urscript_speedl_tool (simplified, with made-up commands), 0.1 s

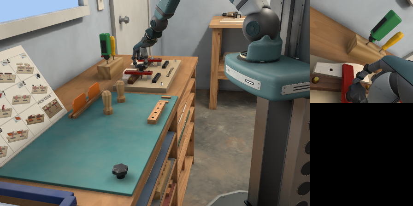R -79 392 1394, 0 100 0, -70 0 71, 14, tips 3 26 125, 28 66 126, 7 44 70. Base. Camera 1284, -1 39 92, 100 3 0

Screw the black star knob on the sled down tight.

speedl(in_tool([0.000, 0.000, 0.000, 0.00, 0.00, 0.00]), a=5)
rq_move(248)
set_thumb([0.018, 0.008, -0.001])
set_index([-0.010, 0.004, 0.001])
set_middle([0.000, 0.000, 0.000])
set_base([0.000, 0.000, 0.00])
